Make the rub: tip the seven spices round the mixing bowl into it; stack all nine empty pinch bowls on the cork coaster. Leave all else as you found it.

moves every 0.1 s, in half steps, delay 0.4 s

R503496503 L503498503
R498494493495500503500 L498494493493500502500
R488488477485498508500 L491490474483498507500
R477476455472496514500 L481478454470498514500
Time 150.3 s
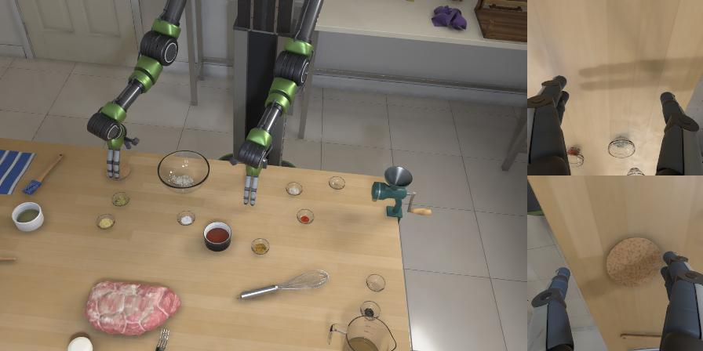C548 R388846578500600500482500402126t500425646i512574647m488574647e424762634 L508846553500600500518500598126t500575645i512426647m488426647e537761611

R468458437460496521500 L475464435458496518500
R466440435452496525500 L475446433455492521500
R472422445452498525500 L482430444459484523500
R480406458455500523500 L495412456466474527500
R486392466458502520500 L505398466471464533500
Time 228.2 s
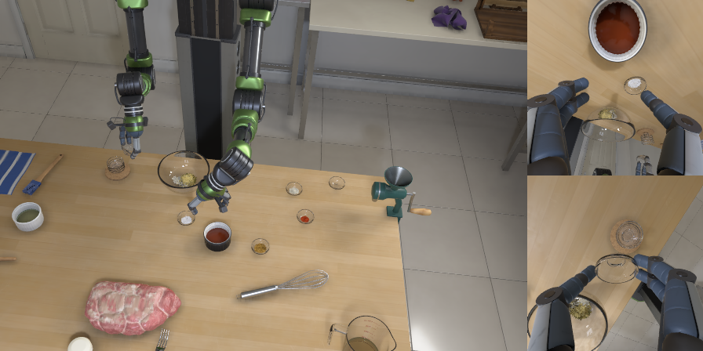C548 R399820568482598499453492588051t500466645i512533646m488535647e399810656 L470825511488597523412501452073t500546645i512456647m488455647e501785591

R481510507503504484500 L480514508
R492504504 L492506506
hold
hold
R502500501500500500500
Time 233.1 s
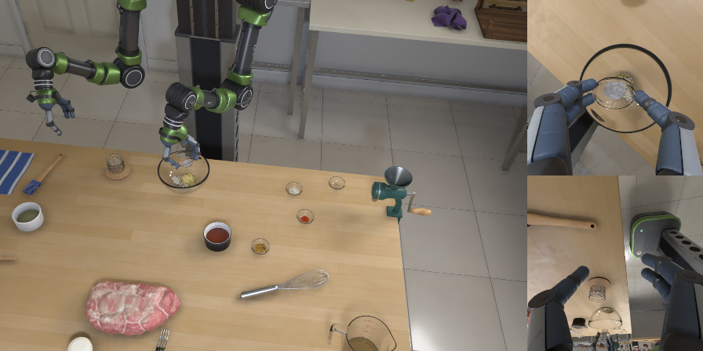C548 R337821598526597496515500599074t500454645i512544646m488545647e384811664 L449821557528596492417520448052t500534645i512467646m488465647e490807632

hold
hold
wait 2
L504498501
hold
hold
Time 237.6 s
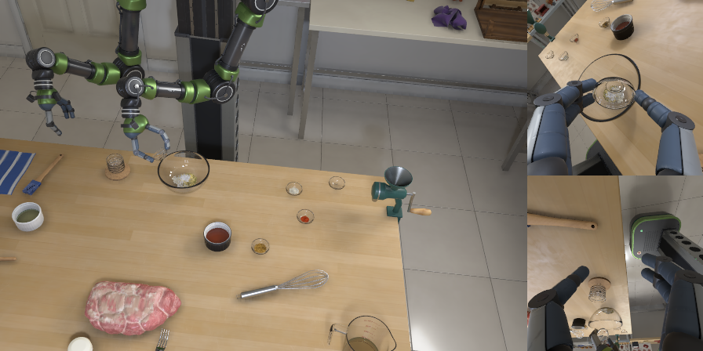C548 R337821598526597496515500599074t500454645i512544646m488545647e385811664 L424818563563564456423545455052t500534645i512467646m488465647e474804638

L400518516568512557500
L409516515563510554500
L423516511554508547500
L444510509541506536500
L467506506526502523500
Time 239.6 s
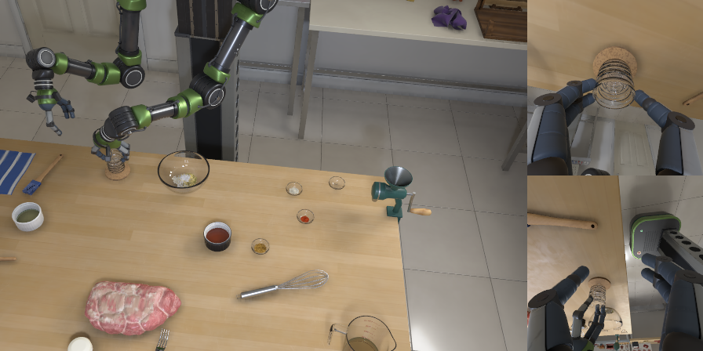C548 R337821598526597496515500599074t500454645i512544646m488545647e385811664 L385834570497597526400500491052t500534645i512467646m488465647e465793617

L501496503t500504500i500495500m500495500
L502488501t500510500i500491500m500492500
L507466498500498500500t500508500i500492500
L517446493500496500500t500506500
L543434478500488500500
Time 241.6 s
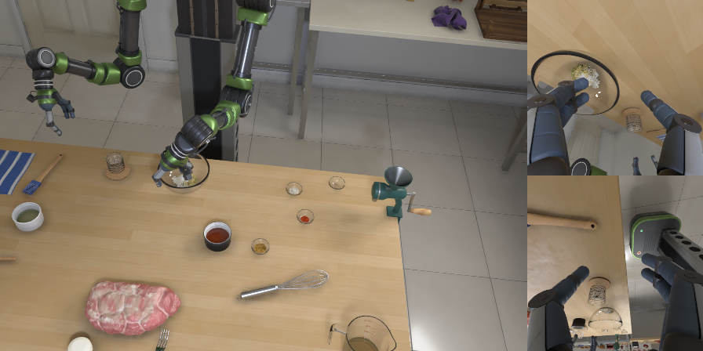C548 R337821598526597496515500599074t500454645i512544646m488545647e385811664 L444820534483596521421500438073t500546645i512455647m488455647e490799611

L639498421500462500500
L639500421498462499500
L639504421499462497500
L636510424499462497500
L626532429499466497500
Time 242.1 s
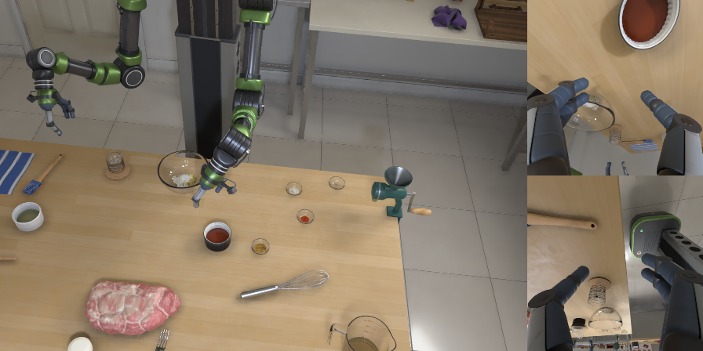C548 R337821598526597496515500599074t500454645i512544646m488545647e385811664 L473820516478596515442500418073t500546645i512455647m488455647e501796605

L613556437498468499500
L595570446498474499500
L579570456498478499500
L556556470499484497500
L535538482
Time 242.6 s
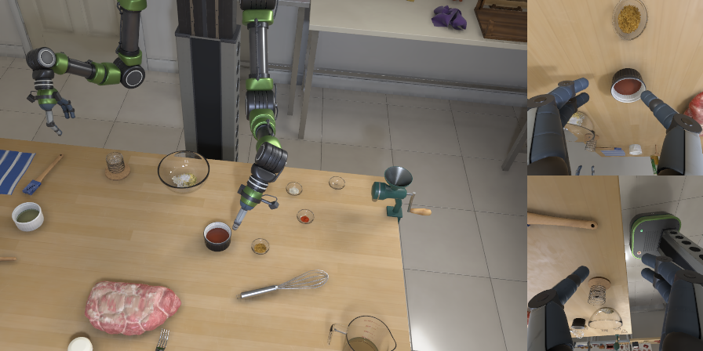C548 R337821598526597496515500599074t500454645i512544646m488545647e385811664 L501824499475596509466500406073t500546645i512455647m488455647e511790596

L515518492
L507506498498498499500
hold
hold
L499500502
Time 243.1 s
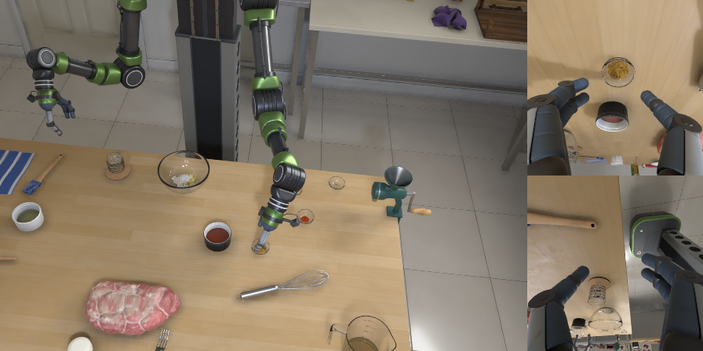C548 R338821598526597496515500599074t500454645i512544646m488545647e385811664 L515836491475597506479500402073t500546645i512455647m488455647e518784591

hold
hold
hold
hold
hold
L499496504
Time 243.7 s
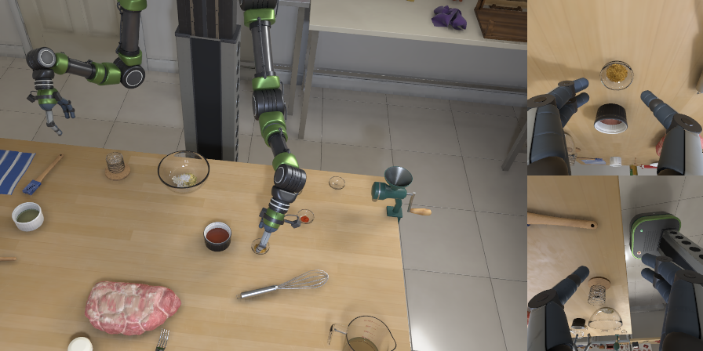C548 R337821598526597496515500599074t500454645i512544646m488545647e385811664 L516837491475597505479500402073t500546645i512455647m488455647e518784591

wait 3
L499510502
L498524499t500495500i500504500m500504500
L499542496i500505500m500505500
L501550496t500495500i500505500
L501546498t500495500i500505500m500505500
L500536500t500495500i500505500m500505500
L499520502t500495500i500505500m500505500
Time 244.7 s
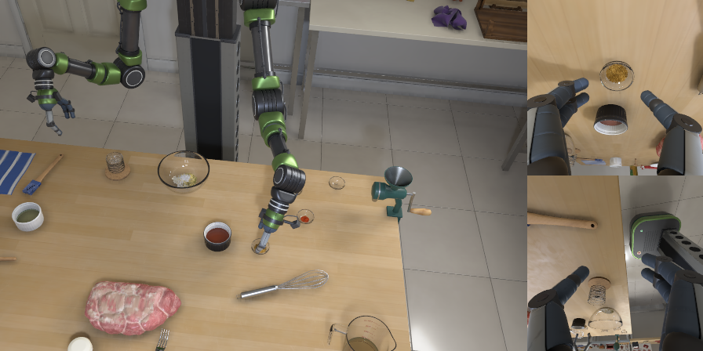C548 R337821598526597496515500599074t500454645i512544646m488545647e385811664 L515838491475597505479500402073t500545645i512456647m488456647e518784591

Lt500495500i500505500m500505500
L501502503t500495500i500505500m500505500
Lt500500501i500505500m500501500
Lt500498500i500502500m500502500
L499498502t500494499i500503499m500504499
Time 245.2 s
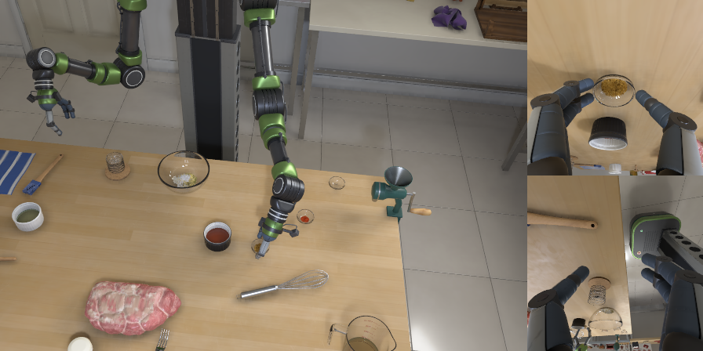C548 R337821598526597496515500599074t500454645i512544646m488545647e385811664 L515847490475597505479500402057t500537645i512463647m488463647e518782589

L499490502t500489498i500505499m500507499
L499480504t500490498
L493454508500502500500i500507499m500508499
L486426517500504500500
L469400532501510498500
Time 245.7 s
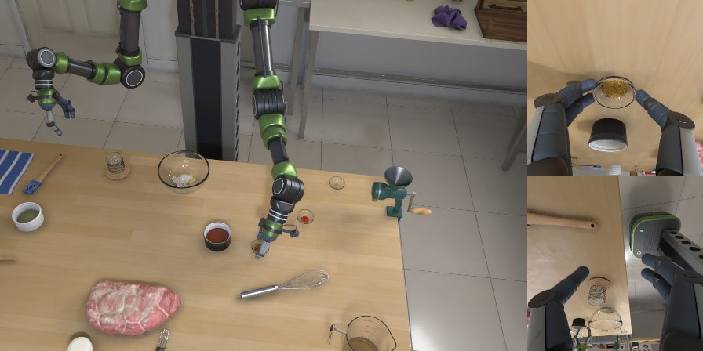C548 R337821598526597496515500599074t500454645i512544646m488545647e385811664 L515848490475597505479500402054t500536646i512466647m488465647e518782589

L453388548501514498500
L441384561499520496500
L433392571500526494500
L419418583497534489500
L409448595495542482500
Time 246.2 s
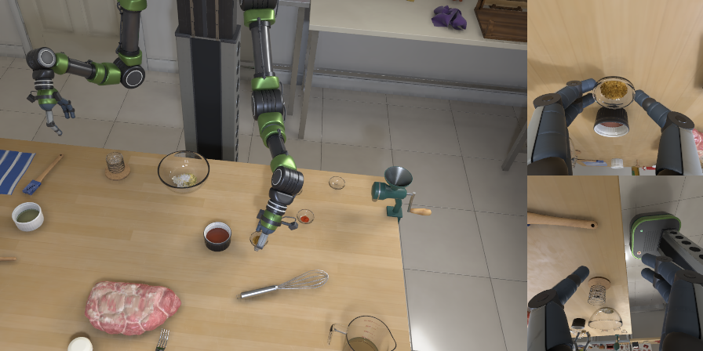C548 R338821598526597496515500599074t500454645i512544646m488545647e385811664 L513837492475597505477500403052t500534645i512466646m488465647e517785592

L397476605495550477500
L391490610493554475500
L389496611492552472500
L390498614492548472500
L390500614492544472500
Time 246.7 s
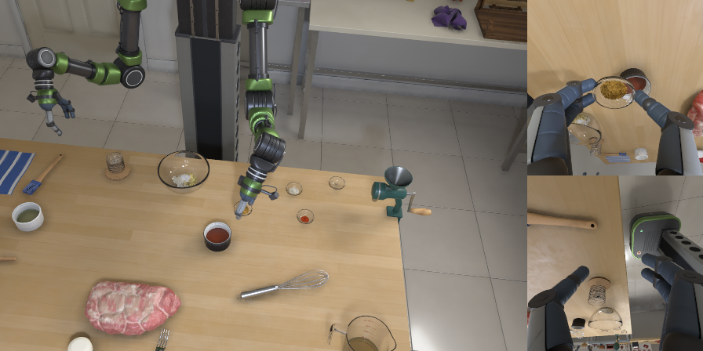C548 R337821598526597496515500599074t500454645i512544646m488545647e385811664 L498817507483598507458499409052t500534645i512466646m488465647e510793600

L390502614492540472500
L391506612492536472500
L393512611494530473500
L402518601493524475500
L417522589494518479500
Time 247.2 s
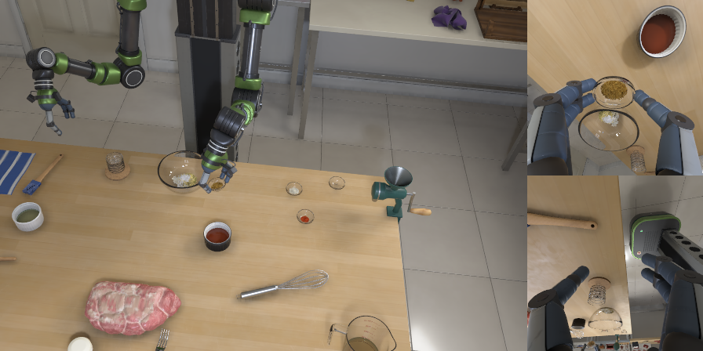C548 R337821598526597496515500599074t500454645i512544646m488545647e385811664 L475816530506600503429506430052t500534645i512466646m488465647e498802615

L441518565497512484500
L464512541499508491500
L483508522
L493504510
hold
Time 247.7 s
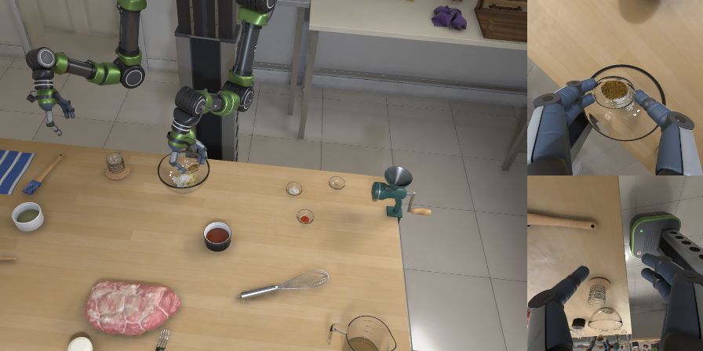C548 R337821598526597496515500599074t500454645i512544646m488545647e385811664 L454819552525597494418518446052t500534645i512466646m488465647e491807629

hold
L501498503500500500500
hold
hold
hold
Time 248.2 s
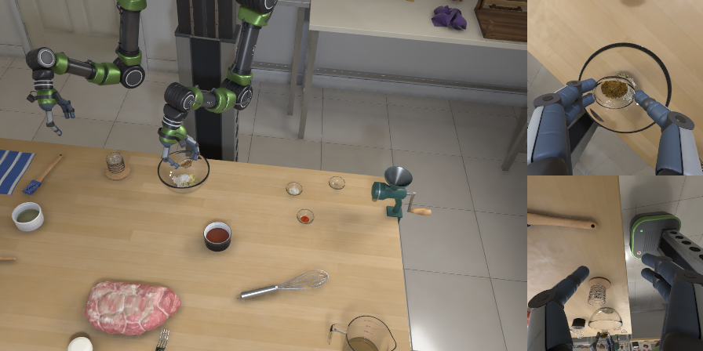C548 R337821598526597496515500599074t500454645i512544646m488545647e385811664 L449821557529595492417521448052t500534645i512466646m488465647e489807632

hold
L504500501
L506500500
hold
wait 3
L504498501493500489500
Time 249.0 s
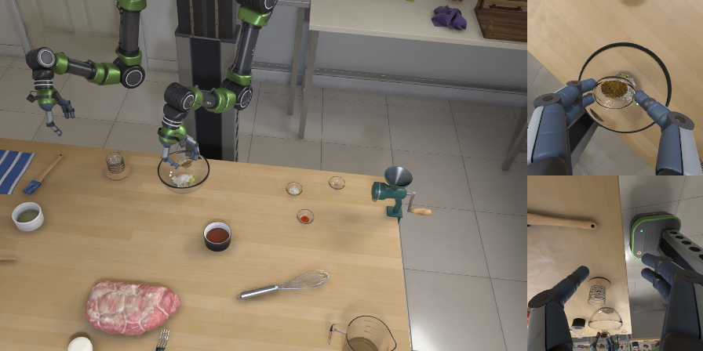C548 R337821598526597496515500599074t500454645i512544646m488545647e385811664 L449821557529595492417521448052t500534645i512466646m488465647e489807632

L504498501484502478500
L506500500470502461500
L506502500460504447500
L504502501454504439500
L501502503451504436500
L496504505449504435500
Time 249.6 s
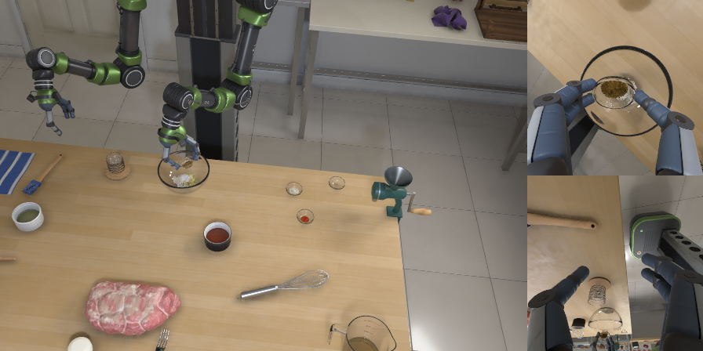C548 R337821598526597496515500599074t500454645i512544646m488545647e385811664 L450821557534594489418523448052t500534645i512466646m488465647e489807633

L493504508447506435500
L489504513447506435500
L487504515447506435500
L484498516447504435500
L484490516447504437500
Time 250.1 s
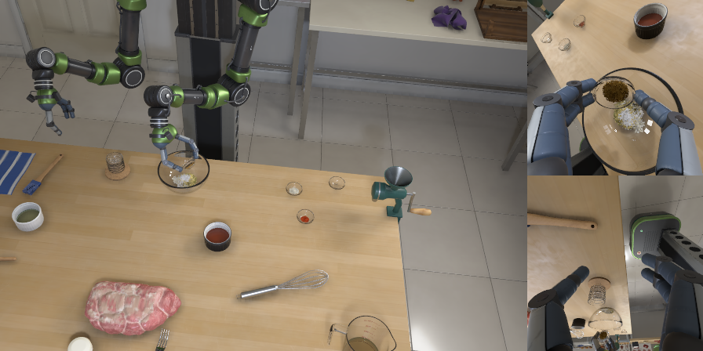C548 R337821598526597496515500599074t500454645i512544646m488545647e385811664 L451821556567564462430538440052t500534645i512466646m488465647e487809640

L484470516447506437500
L487454515448506439500
L489446513453504445500
L493448510458504453500
L496464507472502468500
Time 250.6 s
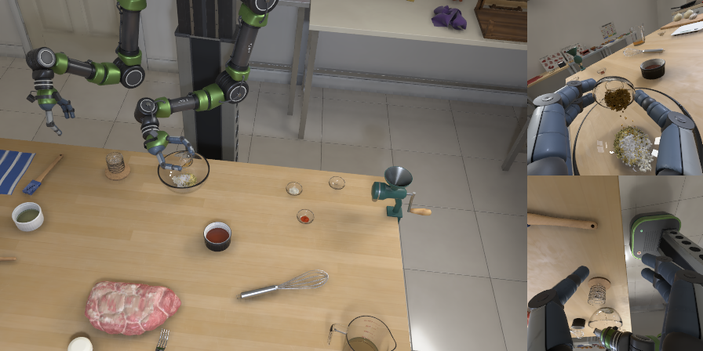C548 R337821598526597496515500599074t500454645i512544646m488545647e385811664 L448820558584508446448542426052t500534645i512466646m488465647e485809645

hold
L501492503
L503496503
hold
hold
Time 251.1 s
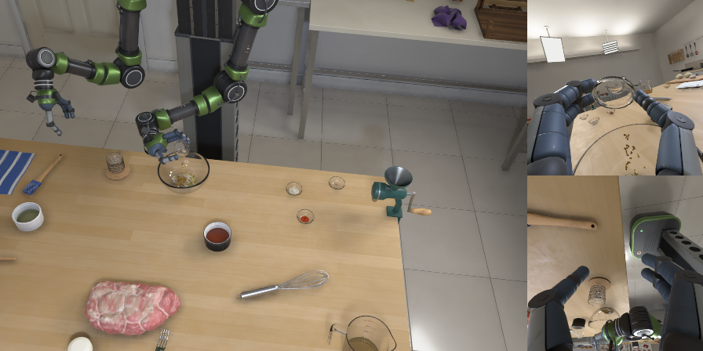C548 R337821598526597496515500599074t500454645i512544646m488545647e385811664 L445810560576460448460533415052t500534645i512466646m488465647e484809645

L506504500512500514500
L510510495526498531500
L511514493541496549500
L506516494553496559500
L479516500560500563500
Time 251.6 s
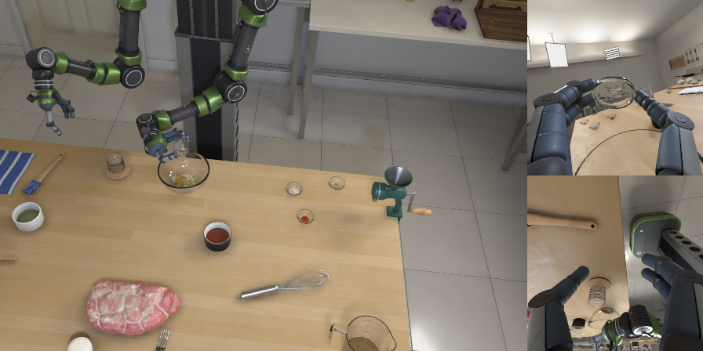C548 R337821598526597496515500599074t500454645i512544646m488545647e385811664 L445809560575457449461533414052t500534645i512466646m488465647e484809645

L451514507564504563500
L422510515565508561500
L406506518567512559500
L397506519567512559500
L395508519569514560500
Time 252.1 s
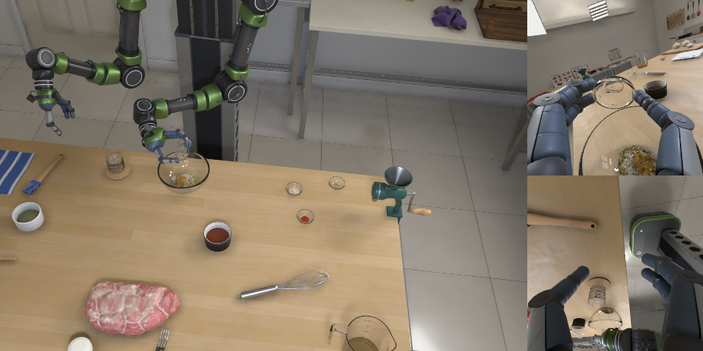C548 R337821598526597496515500599074t500454645i512544646m488545647e385811664 L446813559583499444450542424052t500534645i512466646m488465647e484809645

L395508519569512560500
L397508519569512560500
L398508518569512560500
L400510518569512560500
L400512516569512560500
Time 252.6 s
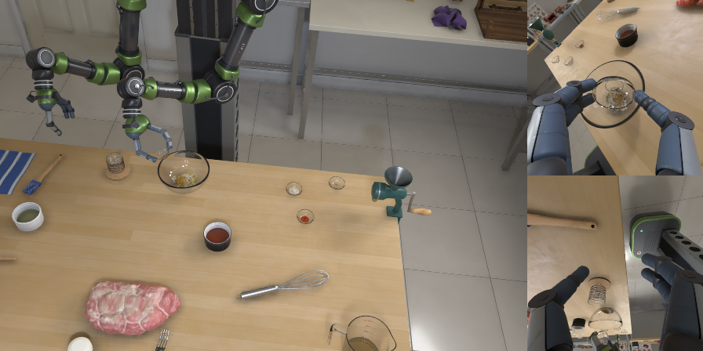C548 R337821598526597496515500599074t500454645i512544646m488545647e385811664 L426817562566558453426546451052t500534645i512466646m488465647e473804638

L402512517568512557500
L409512515563510554500
L422512513554508547500
L444508509539504536500
L467506506526502523500
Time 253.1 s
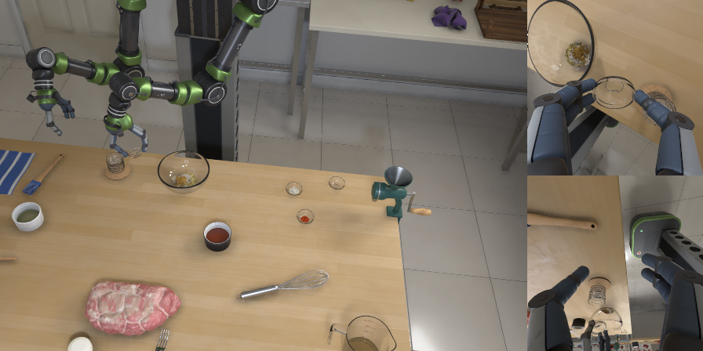C548 R337821598526597496515500599074t500454645i512544646m488545647e385811664 L403820567530595489406527479052t500534645i512466646m488465647e466797626

L484504503515500513500
L495502503
hold
hold
hold
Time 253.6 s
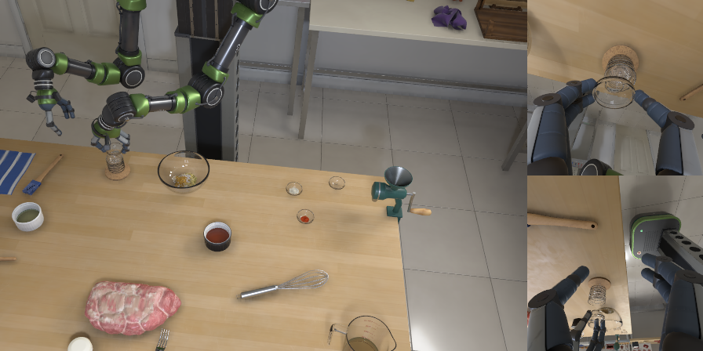C548 R337821598526597496515500599074t500454645i512544646m488545647e385811664 L386823570500597523401503490052t500534645i512466646m488465647e464792617

L502512501499500502500
L502524501
L501538503
L499544502
L499538502500502500500
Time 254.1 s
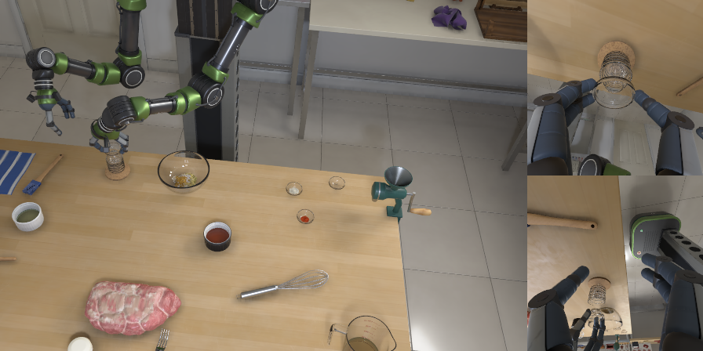C548 R337821598526597496515500599074t500454645i512544646m488545647e385811664 L385823570498597526401500490052t500534645i512466646m488465647e464792616

L500526500t500493499i500505499m500506499
L502514501t500498500i500502500m500502500
L502508501t500501500i500499500m500499500
L503504503t500502500i500498500m500498500
L503500503t500503500i500496500m500497500
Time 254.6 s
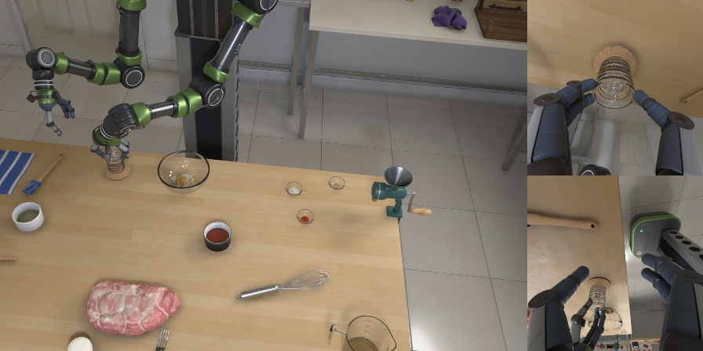C548 R337821598526597496515500599074t500454645i512544646m488545647e385811664 L385831570498597526400500490052t500534645i512466646m488465647e465793617

L503492503t500504500i500495500m500496500
L504482501t500510500i500491500m500491500
L513462500500498500500m500493500
L528444498500492500500t500506500
L566440496500484500500
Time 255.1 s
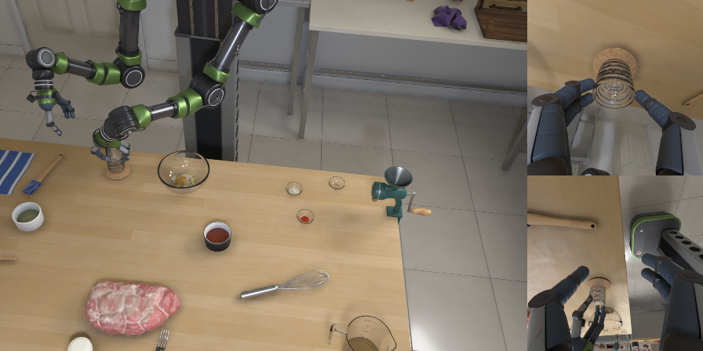C548 R337821598526597496515500599074t500454645i512544646m488545647e385811664 L385833570498597526400500491057t500537645i512463646m488462647e465793617

L606448492500474500500
L640466488500466500500
L657478488500462500500
L666490488502460501500
L666496486503460499500
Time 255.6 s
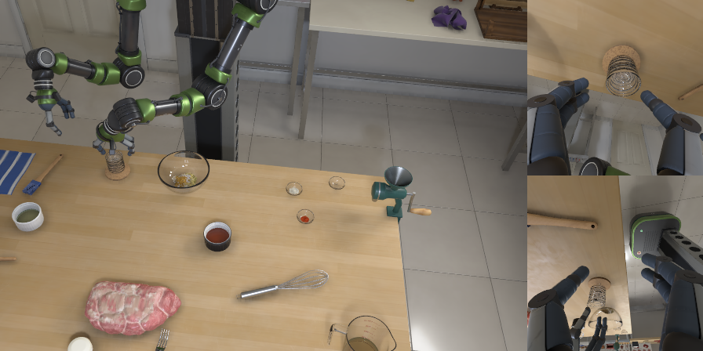C548 R337821598526597496515500599074t500454645i512544646m488545647e385811664 L391824569496597525401500485073t500546645i512456646m488455647e467794617

L666498486501460498500
L668500487501458498500
L668500487501458498500
L668500487501458498500
L668500487501460498500
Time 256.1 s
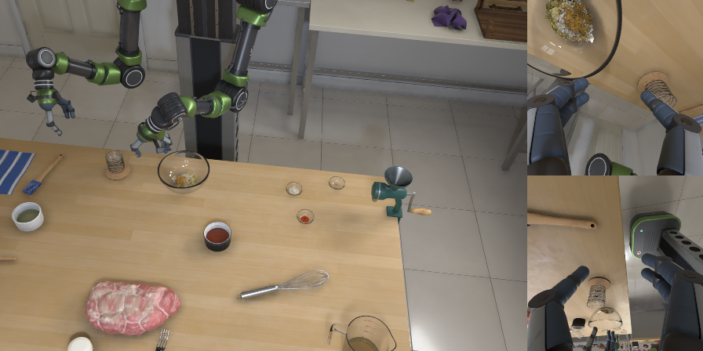C548 R337821598526597496515500599074t500454645i512544646m488545647e385811664 L424820566488596523409499458073t500546645i512455646m488455647e485804625

L669500485501460498500
L669502485501460498500
L668502487501458498500
L668500487501458498500
L668500487501458498500
